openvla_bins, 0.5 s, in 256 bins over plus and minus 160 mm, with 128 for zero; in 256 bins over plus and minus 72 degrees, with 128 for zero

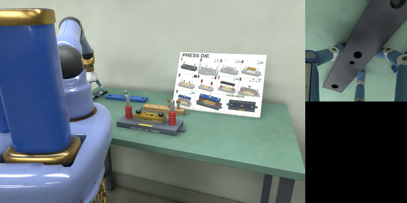R -357 -33 1454, 3 95 33, 91 11 -40, 62, tips 0 -32 146, 28 31 145, -30 30 146. Base. Camera 469, -3 -94 -34

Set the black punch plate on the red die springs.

130 129 127 128 128 128 84 128 128 128 133 126 129 123 125 128 128 128 128
